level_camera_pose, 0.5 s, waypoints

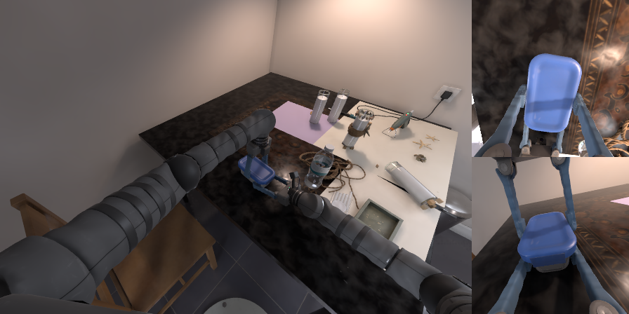R 122 647 500, -63 31 71, 75 0 66, 77. L 91 607 536, 0 100 0, 75 0 66, 97. Camera 1429, 0 71 71, 100 0 0
R531662375437531571575500566077 L523652384500600500575500566097

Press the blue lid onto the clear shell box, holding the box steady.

R531662375437531571575500566124 L523652384500600500575500566124
